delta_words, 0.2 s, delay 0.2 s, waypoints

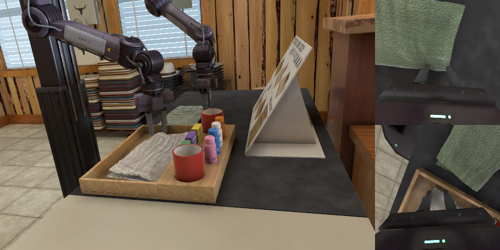R -121 309 871, 0 100 0, 94 0 35, 30. L 48 323 1137, 0 100 0, 26 0 97, 44. Base. Camera 341, -3 33 95, 100 9 0

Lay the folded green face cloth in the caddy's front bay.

R left 1 down 10 away 1 ccw 1 close 3 L left 1 down 1 cw 1 open 1 B500500500
